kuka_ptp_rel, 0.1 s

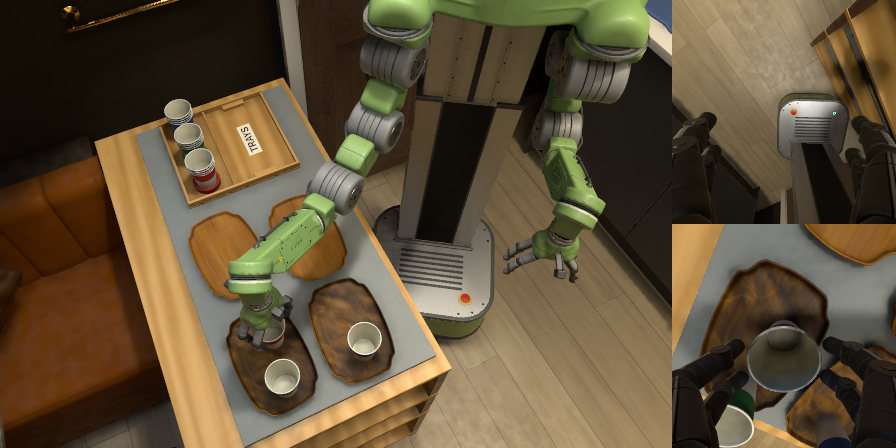R joints 23 24 39 49 122 145 -59, 569 -407 888, 0 0 -100, -93 38 0, 76, tips 19 -46 147, 18 46 147, -18 46 147, -18 -46 147. L joints -1 -60 88 88 112 157 -157, 337 193 896, 0 0 -100, 0 -100 0, 126, tips 18 74 147, 18 -74 147, -18 -74 147, -18 74 147. Torso joints 675. Base. Camera 978 -161 2048, -51 -10 -85, -16 99 -2

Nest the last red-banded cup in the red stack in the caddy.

R: PTP_REL {A1 0.02, A2 0.09, A3 -0.12, A4 -0.02, A5 0.06, A6 -0.08, A7 0.04}
R: GRIP(72.3)
R: SET_index({index_x 0.0, index_y -1.2, index_z 0.0})
R: SET_middle({middle_x 0.0, middle_y -1.2, middle_z 0.0})
R: SET_ring({ring_x 0.0, ring_y 1.2, ring_z 0.0})
L: PTP_REL {A1 -0.02, A2 0.03, A3 0.02, A4 -0.05, A5 -0.01, A6 0.01, A7 0.01}
